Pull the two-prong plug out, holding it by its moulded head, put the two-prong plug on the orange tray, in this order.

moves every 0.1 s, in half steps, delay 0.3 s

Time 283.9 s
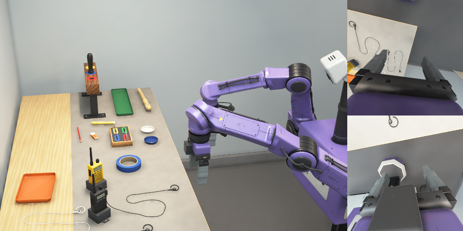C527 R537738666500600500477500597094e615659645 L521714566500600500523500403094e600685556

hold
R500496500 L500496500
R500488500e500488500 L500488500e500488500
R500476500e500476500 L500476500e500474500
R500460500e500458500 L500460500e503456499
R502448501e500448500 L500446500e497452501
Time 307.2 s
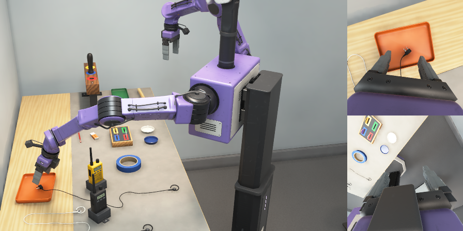C527 R497690785500600500544500590094e547610723 L366771643462592511528500596086e448675604

L514436496
L508462498
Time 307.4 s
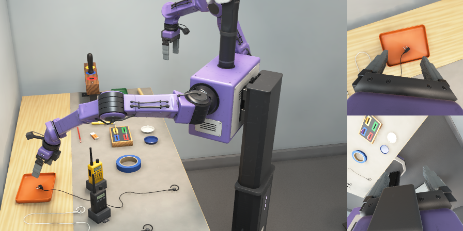C527 R497690785500600500544500590094e547610723 L368761643462592511528500596094e449669599

hold
hold
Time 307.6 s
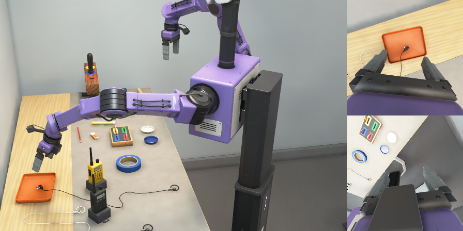C527 R497690785500600500544500590094e547610723 L370754643462592511528500596094e451664596

hold
hold
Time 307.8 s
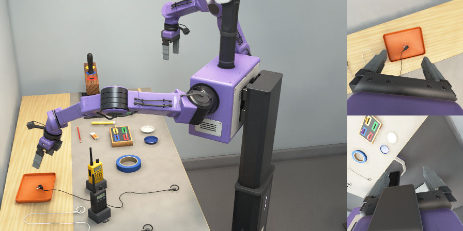C527 R497690785500600500544500590094e547610723 L370751642462592511528500596094e452661594

hold
hold
L498498499
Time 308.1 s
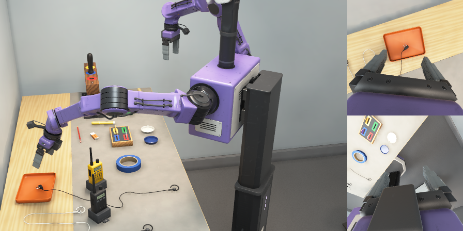C527 R497690785500600500544500590094e547610723 L370751642462592511528500596094e452661594

hold
hold
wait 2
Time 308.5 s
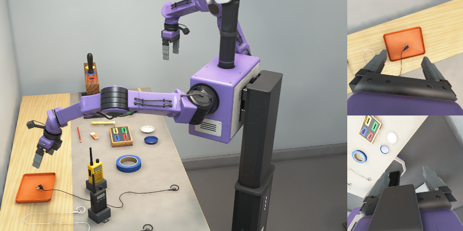C527 R497690785500600500544500590094e547610723 L370751642462592511528500596094e452661594

hold
hold
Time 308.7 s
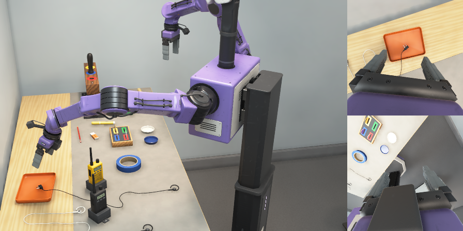C527 R497690785500600500544500590094e547610723 L370751642462592511528500596094e452661594

hold
hold
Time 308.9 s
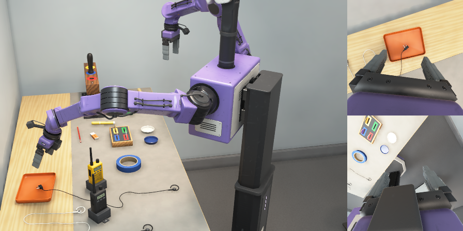C527 R497690785500600500544500590094e547610723 L370751642462592511528500596094e452661594

hold
hold
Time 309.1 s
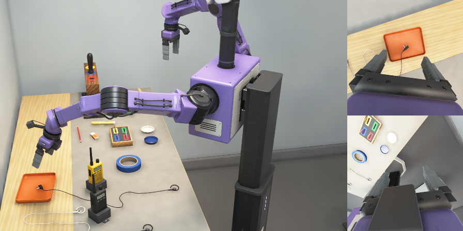C527 R497690785500600500544500590094e547610723 L370751642462592511528500596094e452661594

hold
hold
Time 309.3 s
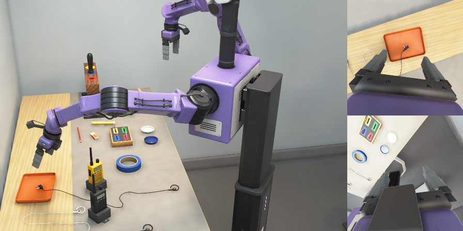C527 R497690785500600500544500590094e547610723 L370751642462592511528500596094e452661594

done
